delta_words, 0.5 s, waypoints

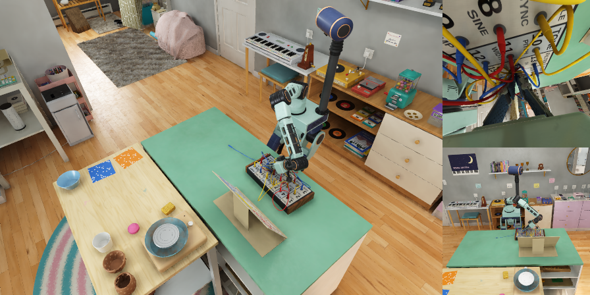R 214 1254 1153, -41 69 60, -82 0 -57, 8. Base. Camera 1342, -4 68 73, 100 6 0

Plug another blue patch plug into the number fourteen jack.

R down 1 tipnear 5 tipright 4 close 8 B500500500
